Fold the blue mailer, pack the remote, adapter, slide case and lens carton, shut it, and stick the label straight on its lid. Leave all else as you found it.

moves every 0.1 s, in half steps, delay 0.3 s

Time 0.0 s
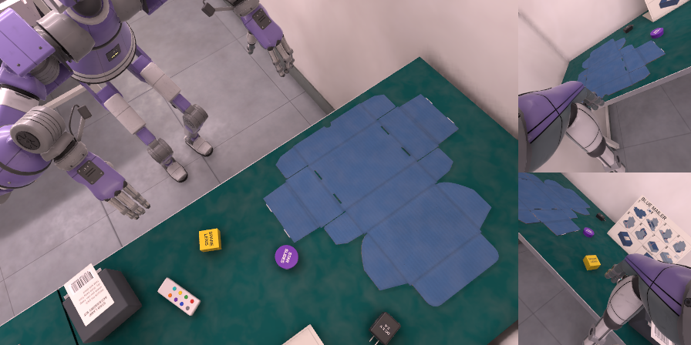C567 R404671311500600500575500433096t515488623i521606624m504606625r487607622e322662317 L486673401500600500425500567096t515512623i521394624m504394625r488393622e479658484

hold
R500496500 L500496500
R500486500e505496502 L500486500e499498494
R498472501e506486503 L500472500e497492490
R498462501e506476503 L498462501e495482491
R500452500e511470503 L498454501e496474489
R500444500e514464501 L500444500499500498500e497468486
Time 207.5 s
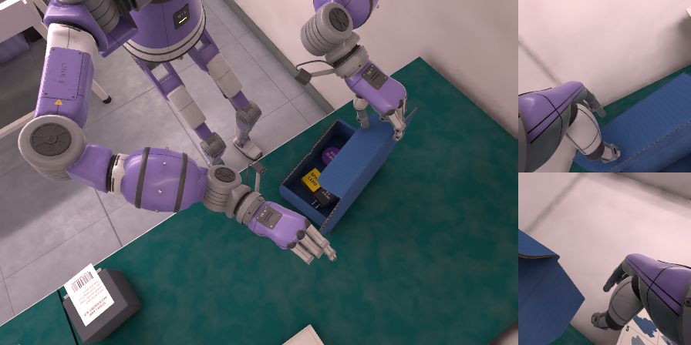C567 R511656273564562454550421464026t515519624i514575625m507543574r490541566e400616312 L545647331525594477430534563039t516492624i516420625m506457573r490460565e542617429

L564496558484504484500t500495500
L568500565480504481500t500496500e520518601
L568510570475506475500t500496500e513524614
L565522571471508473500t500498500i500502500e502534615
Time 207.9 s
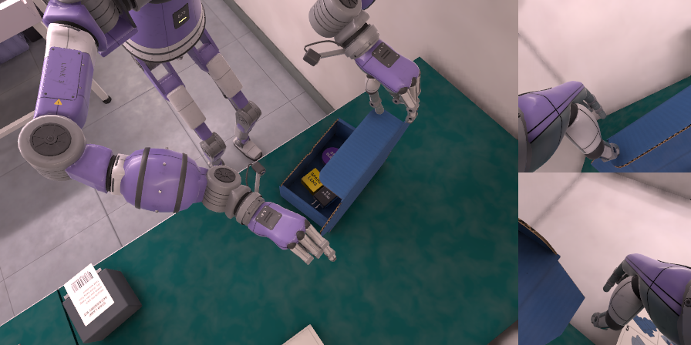C567 R511656273564562454550422464026t515519624i514575625m507543574r490541566e400616312 L552641337531590471434543561032t515487624i515424625m506457574r490460566e545614436

L562534557471508473500t500493499i500508499m500500499r500500498e493542598
L558546539472506474500t500499500i500501500m500500501r500499500e487546567
L550554507478506480500i500498500m500500501r500500501e488546520
L537552477486504487500r500500501
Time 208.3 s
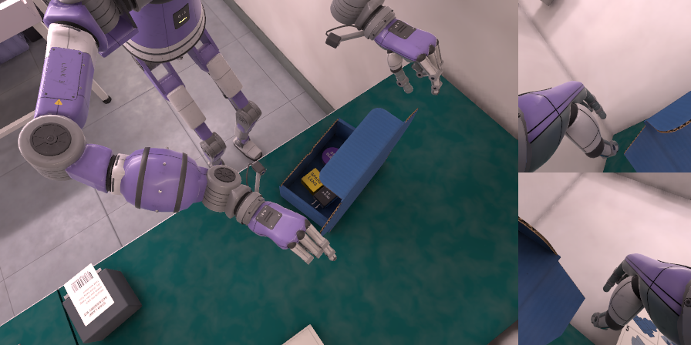C567 R511656273564562454550421464026t515519624i514575625m507543574r490541566e400616312 L567643352545576453447565554027t515483624i515425625m506457574r490460566e547620460

L524544466
L516530468
L508514482499500498500
hold
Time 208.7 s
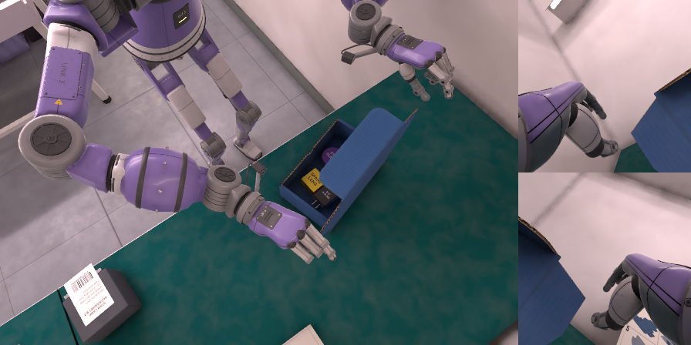C567 R511656273564562454550422464026t515519624i514575625m507543574r490541566e400616312 L577653351553562442458578546026t515482624i515425625m506457575r490460566e545629466

hold
hold
R515500515498498497500 L483500491497498499500
R529500527494496494500 L469500485495496496500
R525500525 L473500485
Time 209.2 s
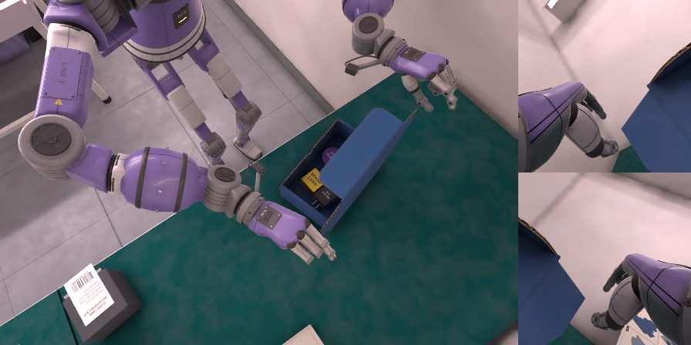C567 R511656273564562454550421464026t515519624i514575625m507543574r490541566e400616312 L578656348553561442459579546026t515482624i515425625m506457575r490460566e545632462

R513500516 L485500490499498498500
R501500513499500498500 L487500498499498498500
R494500517498498497500e496500500 L484500504496500497500
R490500519e493498499 L479500507
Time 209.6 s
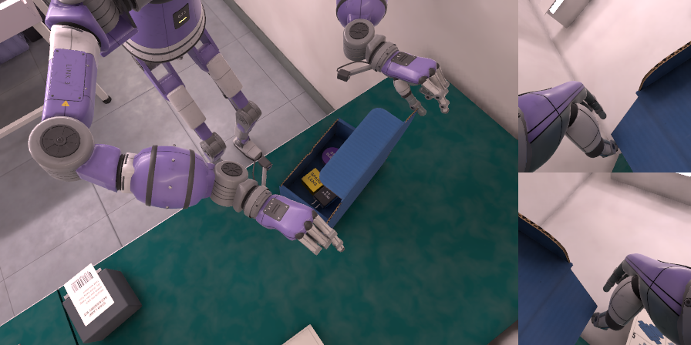C567 R516656277566559454549419467026t515519624i514575625m507543574r490541566e403618312 L574656346555559441460581543026t515482624i515425625m506457575r490460566e544635459

R488500520502500499500t503500501e488496500 L476502511501500502500t503499500e501496506
R488504523515500506500t505500501e486486499 L474502510503502514500t505499500e504486507
R489502525527498512500t506500501 L473502508508502530500
R492504527542492518500t507500500 L471502502513506543500t508499501
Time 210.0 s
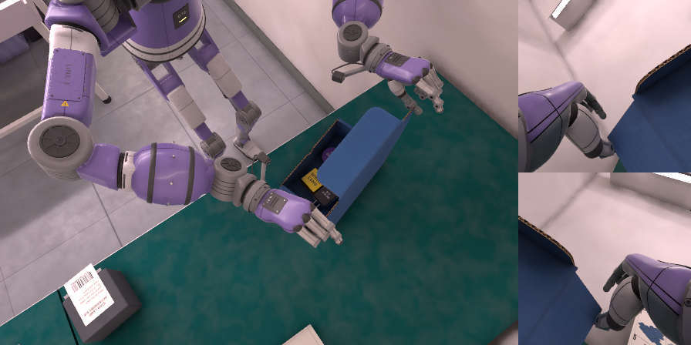C567 R515655281567558453548418468026t512518624i514575625m507543574r490541566e402618312 L571656346557557441461582542027t512482624i515425625m506457575r490460566e544636459

R500504530553488521500t509500500 L472504495516512553500t510499501
R511506533560482526500t510501500e519424501 L471504484517518564500t511499501
R521508534563478527500t508501500e542406506 L471506477516522566500t509499500
R522508527557476521500e560410513 L476508477512526559500e506472494
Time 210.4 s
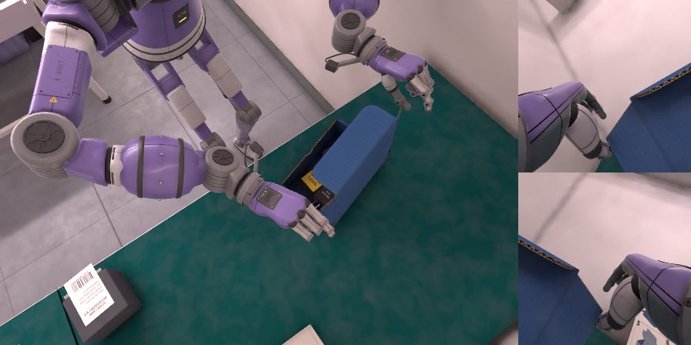C567 R511657285563570466555429455026t510518624i514575625m507543574r490541566e398613312 L566657349543570444447570547027t509482624i515425625m506457575r490460566e545631462

R521504518547474515500 L481508478510528551500e506456483
R517504514539472513500 L485510481508530544500t503499500
R517502514534468511500t503500501 L488504482506530536500e503472473
R517508518530466509500t502500501 L488510482505530529500t502500500e499510469
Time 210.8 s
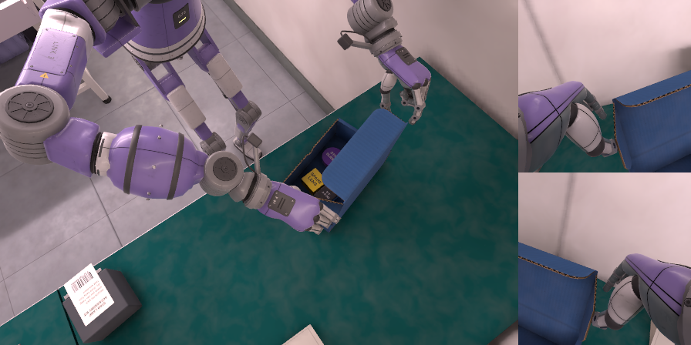C567 R514660294550586510573465442026t517519624i514575625m507543574r490541566e406596313 L559659345498586450432536564026t517482624i515425625m506457575r490460566e547624460

R511514524519466501500e533542498 L481512486497534520500t501500500e495538478
R502520529508464493500t501501500e504564486 L471516493490538510500e491554489
R489526529496470484500e471566482 L466522505483532494500t500499500i499501501e491548509
R479524528485480477500t500501499e443558479 L468522516478520480500t499497500i500501501
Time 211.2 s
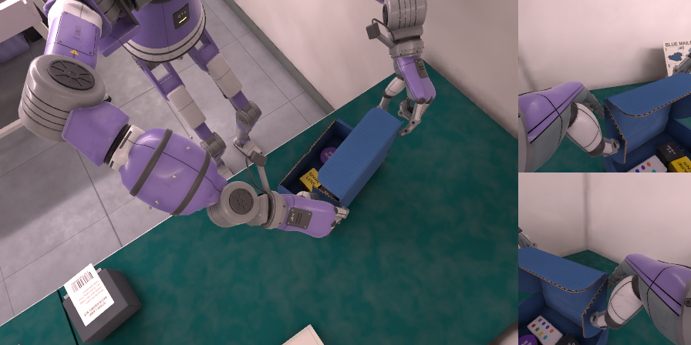C567 R518661298536583543588485454027t517518625i514575625m507543574r490541566e422590317 L555661341464584458441514580026t518482624i515424625m506457575r490460566e548618455

R474524531476488470500t499501499e423556481 L470524524475510471500t498493499i501506499m500500498r500500499
R472524532472496465500i501500500m499501501e412564485 L469526526473504467500t499492499i501507499m500500497r500500497
R474522531473500467500t499502500i501499500m499501502e412572494 L469524526471502468500t500492499i500508499m500500497
R474522528474500469500t499503500i501497500e426578502 L468522525472502470500t501495500i500505500m500500497r500500497
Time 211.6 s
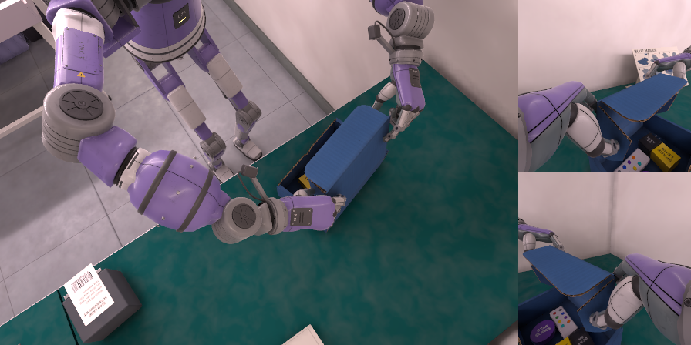C567 R516665304534580549594475475027t518518625i514576625m507543573r490541566e417603314 L548665341457580458461525589027t517482624i515424626m506457575r490460566e546628456

R475520525475500471500t500508499i501491499m500500499r500500499e432578510 L470522524476502472500t502497500i500503500m500500497r500500497
R476520523476500474500t500514498i501486498m500500497r500500497 L471522523477502476500t502499500i501501500r500499498
R478520519477500476500t501515497i501485497 L477522520478500478500t501500500i500501500
R480522513481500478500t502510499i501489498m500500497r500500497 L480520518481500478500m500500501r500500501
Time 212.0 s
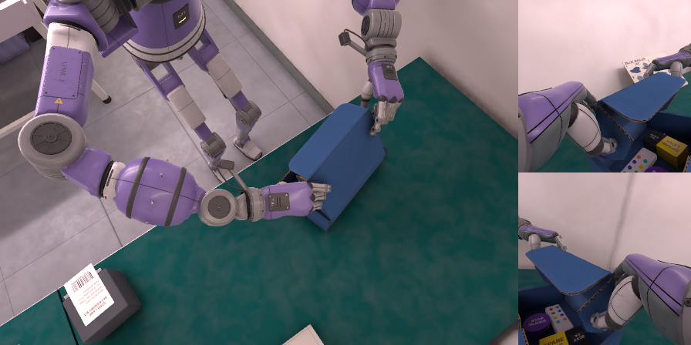C567 R510670309553578533585449485028t516517624i515576625m506544574r490541566e399617312 L543669346476578443472551581022t515478624i515427625m506457571r490460563e544632466

R484520509486500483500t502504500i501493499m500500497r500500497 L484520513486500483500i500501500
Rt501500501i500496500m500500497 L492510507t501500500i500501500m500500502r500500502
R498504501t501498500i500498500m500500497r500500497 Lr500500502
Rt501498500i500499500r500501498 Lm500500502
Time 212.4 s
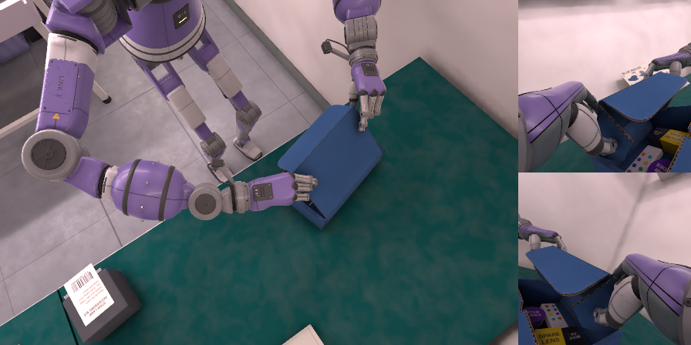C567 R506673312566572521574433494016t516526623i515570625m506544571r490541563e389632316 L539674350489572431483567572023t515479624i515426626m506457569r490459561e537647474

Rm501500500r500501500 Lt501500500
Rt501499500i499500500m500500502r500500502 Li500500499r500500501
Rm500500503r500499503
Rt500499500m500500503r500499503
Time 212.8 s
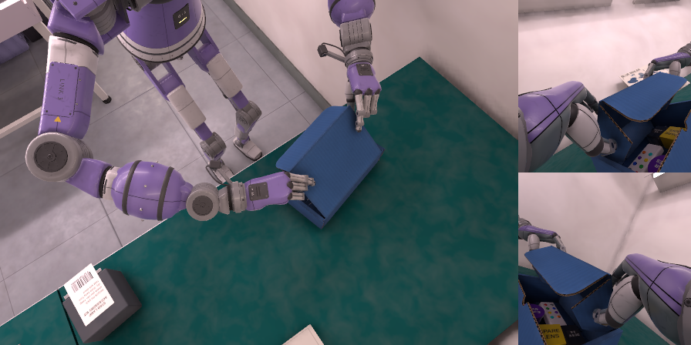C567 R505674312569570519571430496019t516524624i515571625m506544567r490541559e387635317 L538675351492570429485570570024t514480624i515425626m506457571r490459563e535650475

Lt501500500m500500501
Ri501500500m500500502r500500502
Rm500500502
hold
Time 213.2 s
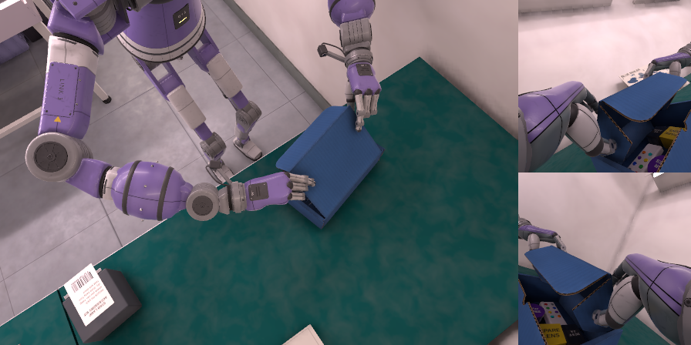C567 R505675312569570519571430496020t515522624i514572625m506543570r490541562e387635317 L538675351492570429485570570024t514480624i515425625m506457572r490459564e535650475

R488494491m500501500
R471482477t500499500i499500500m500500499r500500499
R459470472499504503500i499501500
R455464472498510508500t500498500i499503500 Lt501499500i500503500
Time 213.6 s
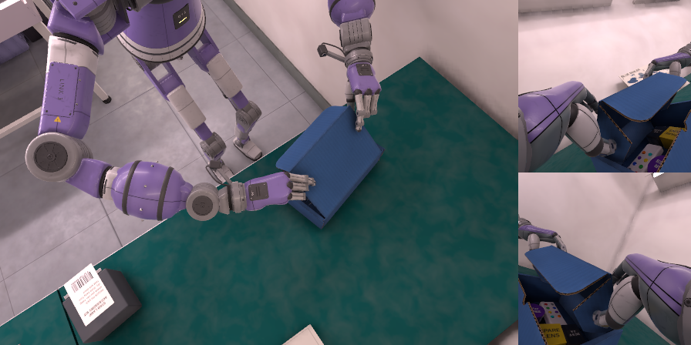C567 R505675312569570519571430496021t515522624i515572625m506543572r490541564e387635317 L538675351492570429485570570024t514480624i515425625m506457573r490459564e535650475

R465464487495520519500t500497500i500504500m500500502r500500501 Lt502498500m500500499
R484466509493530529500r500500502 Li501503500r500500499
R494468522492536534500m500500502r500500503 Lm500500498
R495472524491540537500m500500502e515420490 Lt501499500m500500499
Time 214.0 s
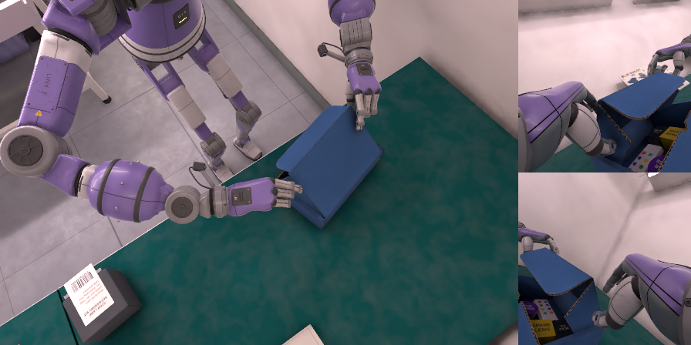C567 R496668306567573514574433493024t515520624i514574625m507543571r490541563e380629317 L538675351492570429485570570024t514480624i514424625m506457573r490459564e535650475

R496474525489540538500 Lt501500500i500502500
R495476528488538541500 Lm500500501
R509478536492532534500 Lr500500501
R531486551495522524500
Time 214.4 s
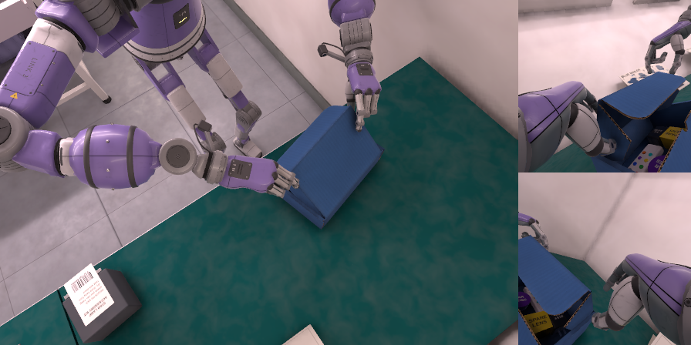C567 R494662310547588493584453474027t515518624i515577625m507543574r490541566e378612315 L538675351492570429485570570024t514479624i515424625m506457571r490459563e535650475

R555492566496512514500e607480491 Lt501500500
R569498574e614484499
R567506570e600498504 L502504503493498513500
R557520562e589514508 L503506510485496531500m500500501
